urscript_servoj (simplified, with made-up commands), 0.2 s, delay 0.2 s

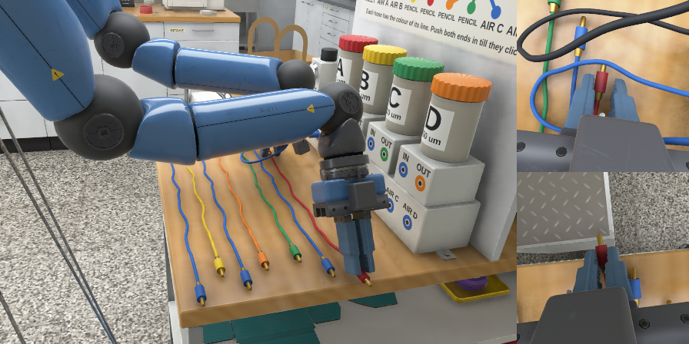R joints -7 21 72 -32 -95 91, 569 -273 29, 3 -53 -85, -100 -6 0, 11. L joints -20 28 59 -30 -98 109, 569 153 18, 1 53 -85, 100 -1 0, 21. Torso joints 777. Base. Camera 286 -693 415, 26 85 -46, 96 -27 5
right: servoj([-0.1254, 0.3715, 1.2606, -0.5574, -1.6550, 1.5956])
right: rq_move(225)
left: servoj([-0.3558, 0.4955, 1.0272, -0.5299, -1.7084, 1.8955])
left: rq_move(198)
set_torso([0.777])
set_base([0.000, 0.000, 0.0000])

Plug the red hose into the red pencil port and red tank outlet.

right: servoj([-0.1257, 0.3744, 1.2552, -0.5574, -1.6538, 1.5967])
right: rq_move(255)
left: servoj([-0.3551, 0.4951, 1.0224, -0.5307, -1.7020, 1.8891])
left: rq_move(248)
set_base([0.000, 0.000, -0.0001])
